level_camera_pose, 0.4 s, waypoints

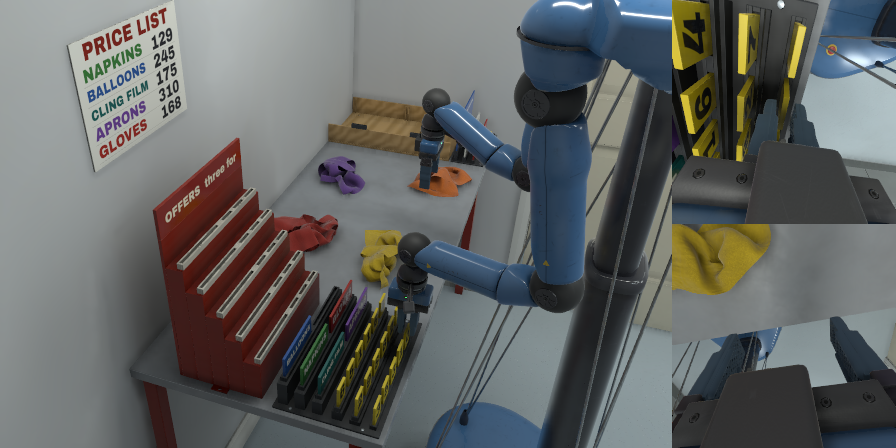R 273 885 1633, 0 100 0, 34 0 94, 94. L 178 1032 1158, 0 100 0, 94 0 -34, 18. Base. Camera 1097, 1 54 84, 100 -1 0
R568721658500600500534500594094 L545758539500600500594500466018 B500500500

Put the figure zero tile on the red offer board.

L545758540500600500594500466000
